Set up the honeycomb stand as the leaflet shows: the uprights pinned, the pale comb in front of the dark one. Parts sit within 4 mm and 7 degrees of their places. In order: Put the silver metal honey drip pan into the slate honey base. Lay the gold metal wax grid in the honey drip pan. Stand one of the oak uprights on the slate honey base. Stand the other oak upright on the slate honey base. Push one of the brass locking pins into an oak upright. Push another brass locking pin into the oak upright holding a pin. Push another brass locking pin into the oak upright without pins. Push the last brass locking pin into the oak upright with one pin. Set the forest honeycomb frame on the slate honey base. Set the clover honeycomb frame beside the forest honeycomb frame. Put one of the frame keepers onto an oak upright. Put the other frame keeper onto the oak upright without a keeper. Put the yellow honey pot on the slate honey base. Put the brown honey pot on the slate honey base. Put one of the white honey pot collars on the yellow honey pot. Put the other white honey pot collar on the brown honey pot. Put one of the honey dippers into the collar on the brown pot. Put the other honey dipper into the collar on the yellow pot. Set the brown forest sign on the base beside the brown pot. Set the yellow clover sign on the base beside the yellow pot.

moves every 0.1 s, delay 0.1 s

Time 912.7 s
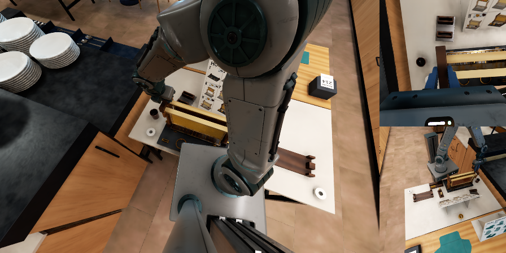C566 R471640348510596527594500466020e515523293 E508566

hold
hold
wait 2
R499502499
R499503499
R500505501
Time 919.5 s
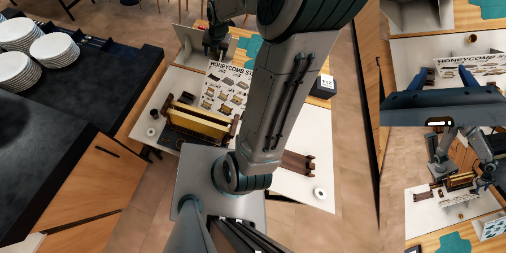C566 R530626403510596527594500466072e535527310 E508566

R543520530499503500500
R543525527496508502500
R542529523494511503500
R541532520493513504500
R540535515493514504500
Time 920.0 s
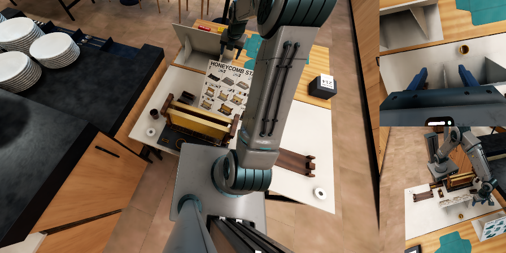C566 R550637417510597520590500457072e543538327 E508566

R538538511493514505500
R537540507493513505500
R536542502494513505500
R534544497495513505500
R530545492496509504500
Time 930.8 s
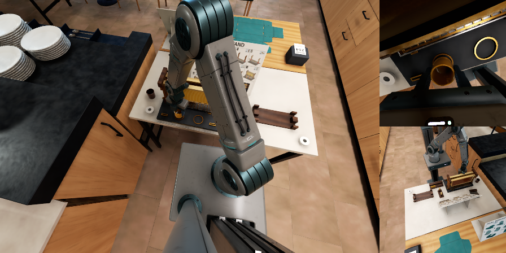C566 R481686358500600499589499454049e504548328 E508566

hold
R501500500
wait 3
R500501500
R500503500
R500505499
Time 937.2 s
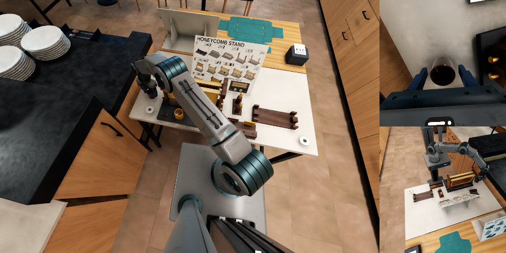C566 R433696399500600500592500461071e482594341 E508566

hold
hold
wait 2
R501490500
R500481497
R498474486
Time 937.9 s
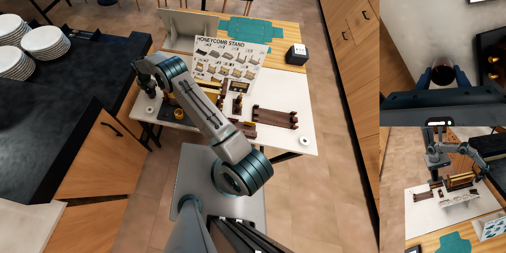C566 R433695399500600500592500461050e483593341 E508566

R497473472500501500500e502462489
R498473460e502454482
R502474453500502499500
R507476449499503499500
R512478449499503500500
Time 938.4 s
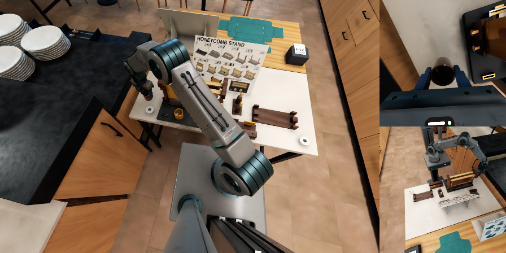C566 R432682383500600501592500460050e483572333 E508566

R522480452499502500500
R531482457499502499500
R539484464499502499500
R546487472500503500500
R552488480500502500500
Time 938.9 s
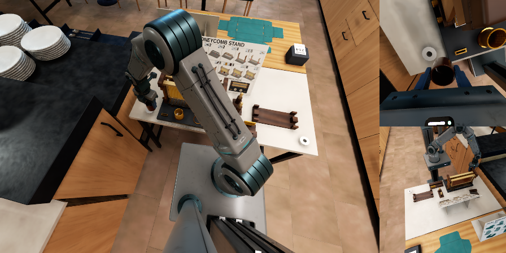C566 R445672360500600500590500456050e490550320 E508566

R555489486
R555491491
R556494492
R556498492
R556503493
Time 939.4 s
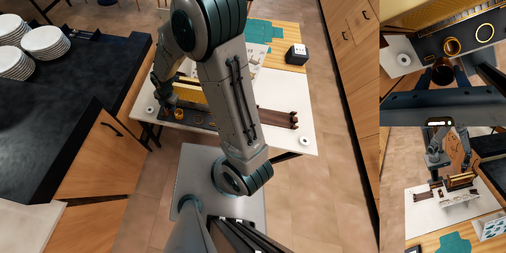C566 R470667353500600500589500454050e506536314 E508566

R554511494
R552519496
R548525498
R543527501
R532526502
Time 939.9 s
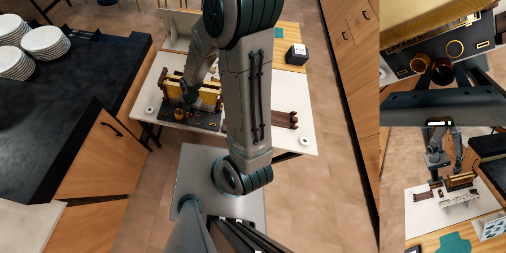C566 R501674350500600500589500454050e518535319 E508566

R521524502
R510519501
R503514500
hold
R500502500
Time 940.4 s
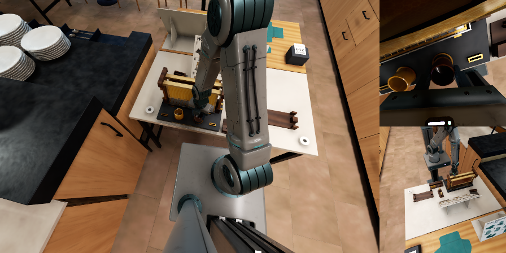C566 R511685351500600500589500454050e520542329 E508566

hold
hold
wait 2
R500502500
R500504501
R500506501
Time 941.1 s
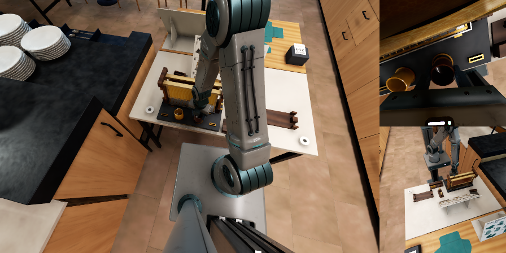C566 R511687351500600500589500454050e519543330 E508566

R500506500
R500506500
R500505500
R500505500
R500505500
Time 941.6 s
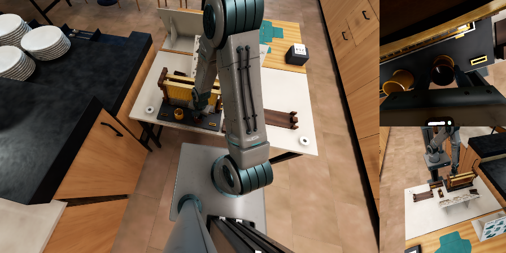C566 R511690351500600500589499454050e518546332 E508566

hold
R500500500
hold
hold
hold
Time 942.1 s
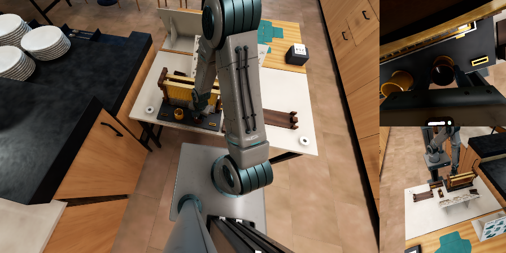C566 R511691351500600500589500454050e518546333 E508566

hold
hold
R500500500500500500518
hold
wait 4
R500491500
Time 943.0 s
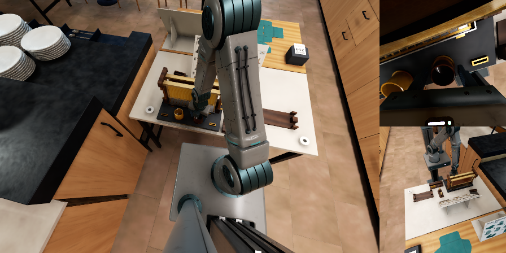C566 R511691351500600500589500454068e518547333 E508566

R500482500
R497475499
R492475498
R477478498
R462483497500500500506
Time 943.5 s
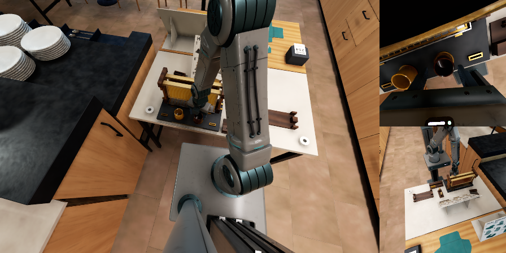C566 R509682351500600500589500454068e520540326 E508566

R452486497
R448489498
R447492501
R447494503500499500500
R447497505500497500500
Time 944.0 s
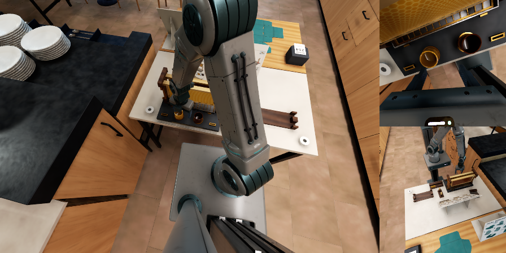C566 R485675350501600500589500454074e507538317 E508566

R447500506500496501500
R447503509500496501500
R448505512500497501500
R450507517500498500500
R453509522
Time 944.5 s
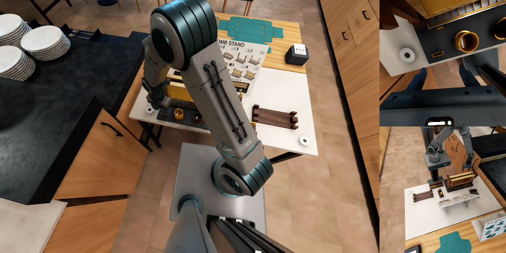C566 R457675354500600500591500459074e493545317 E508566

R458512527
R464515530
R474516529
R482515524e493527516
R491513515
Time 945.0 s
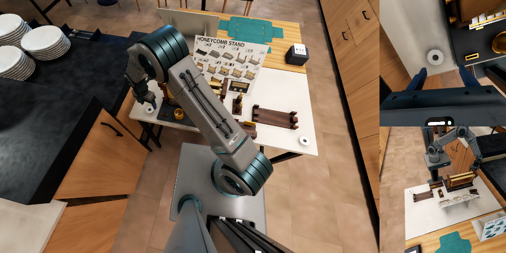C566 R437682367501600499592499460074e482562324 E508566

R497510507
R499506502
hold
hold
hold
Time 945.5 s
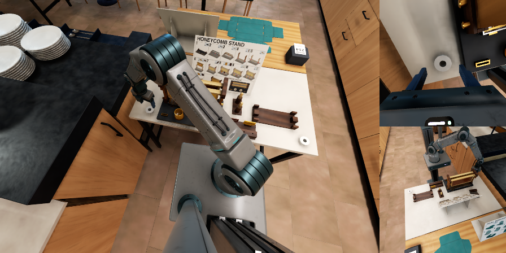C566 R434686371500600500592499460074e481568327 E508566

R499507498
R498516496
R499522496
R499523498501500501500
R500521499
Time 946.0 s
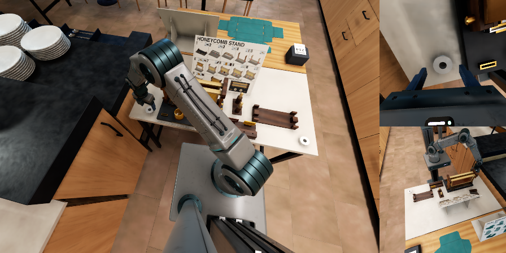C566 R434693370500600500592500460074e479571328 E508566

R500517500
R500512500
R500508500
hold
hold
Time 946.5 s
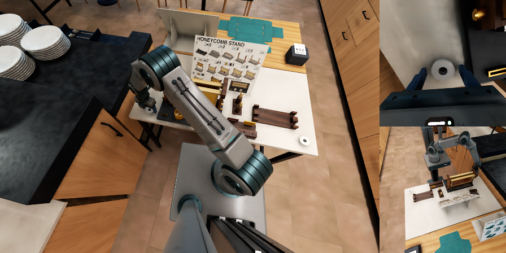C566 R433700370500600501592500460074e477576329 E508566

hold
R501500500500500500470
hold
hold
hold
R500500500
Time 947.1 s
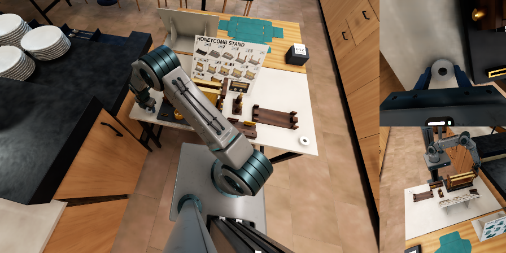C566 R434700370500600501592500460052e477576329 E508566

hold
R500500500500500500490
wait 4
R500492500
R501483499
R505475493
R511471486
R521470479
R529470474
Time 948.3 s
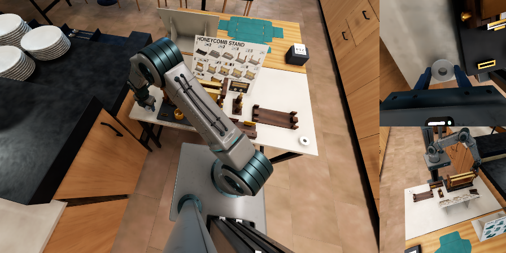C566 R435693368500600501592501460052e480568326 E508566

R536473475
R539476478499501499500
R539481484499502499500
R538485490499503499500
R542489497499504499500
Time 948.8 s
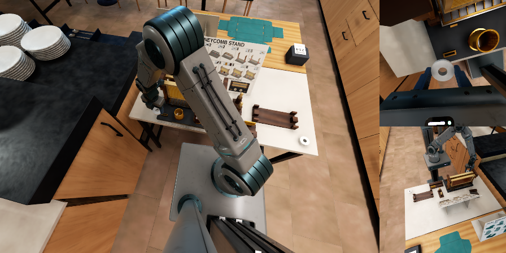C566 R454678356500600501591501459052e491549319 E508566

R545492502500504499500
R545496505
R541500505500502500500
R532506505
R521510504
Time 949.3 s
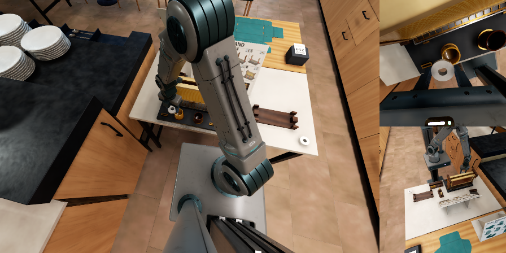C566 R476675356500600500589500454052e503541319 E508566

R510511502
R503510501
R501506500
R500502500
hold
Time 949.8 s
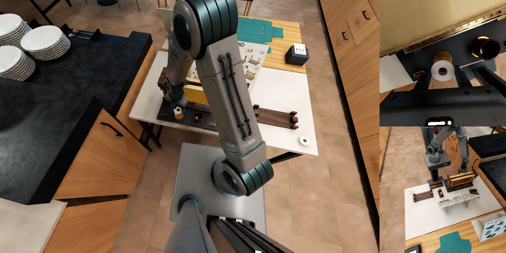C566 R482680357501600500589500454052e504543323 E508566

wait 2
R500501500
R500503500
R500505500
R500506500
R500506500
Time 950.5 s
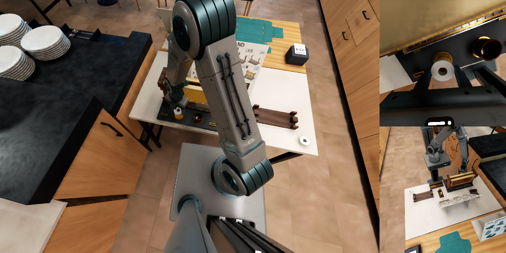C566 R481681357501600500589500454052e504544324 E508566

R500505500
R500505500
R500505500
R500504500
hold
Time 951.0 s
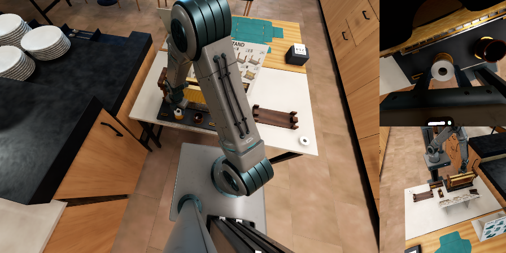C566 R481684358501600500589500454052e502546325 E508566

R501500500
hold
R500500500
hold
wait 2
R501500500500500500518
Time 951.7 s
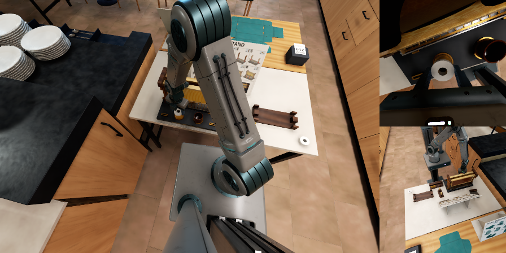C566 R481684358500600500589500454052e502546325 E508566

hold
hold
hold
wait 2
R500491499
R503482498
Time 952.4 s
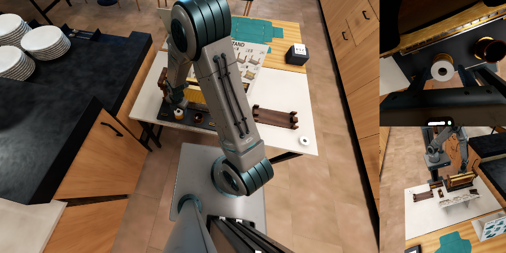C566 R482684358501600500589500454070e503546325 E508566

R515476493
R529476488
R541476484
R546477482500500500504
R549479482
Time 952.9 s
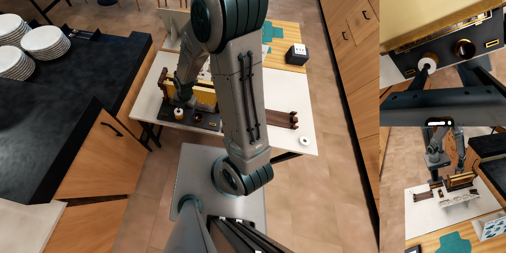C566 R495672352500600500589500454070e512536318 E508566

R550480484
R551482486
R552483488
R553485490
R554487491
